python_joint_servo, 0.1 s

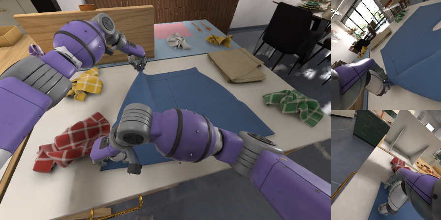R joints 79 4 -78 111 55 -73 -5, 277 191 816, 0 0 -100, -18 98 0, 48, tips 14 15 125, 21 78 125, 4 78 125, -12 79 122. L joints 101 28 -52 43 83 -69 -60, 703 217 874, 13 9 -99, -47 88 2, 0, tips 19 -44 122, 21 -60 126, 4 -56 125, -12 -51 122. Torso joints 371. Base. Head 8 52. Camera 178 10 1243, 61 9 -79, 14 -99 0
right.servo_j([1.372, 0.070, -1.355, 1.937, 0.961, -1.280, -0.093])
right.gripper.move(0.048)
right.move_thumb(0.014, 0.015, 0.125)
right.move_index(0.021, 0.078, 0.125)
right.move_middle(0.004, 0.078, 0.125)
right.move_ring(-0.012, 0.079, 0.122)
left.servo_j([1.770, 0.481, -0.906, 0.755, 1.448, -1.203, -1.054])
left.gripper.move(0.000)
left.move_thumb(0.019, -0.044, 0.122)
left.move_index(0.021, -0.060, 0.126)
left.move_middle(0.004, -0.056, 0.125)
left.move_ring(-0.012, -0.051, 0.122)
torso.move(0.371)
base.move(0.000, 0.000, 0.000)
head.move(0.141, 0.908)

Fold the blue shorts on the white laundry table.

right.servo_j([1.368, 0.076, -1.359, 1.935, 0.959, -1.277, -0.098])
right.gripper.move(0.038)
right.move_thumb(0.015, 0.025, 0.124)
right.move_index(0.021, 0.073, 0.125)
right.move_middle(0.004, 0.076, 0.125)
right.move_ring(-0.012, 0.072, 0.122)
left.servo_j([1.771, 0.480, -0.906, 0.751, 1.448, -1.203, -1.056])
left.move_thumb(0.017, -0.053, 0.118)
left.move_index(0.020, -0.046, 0.122)
left.move_middle(0.004, -0.053, 0.123)
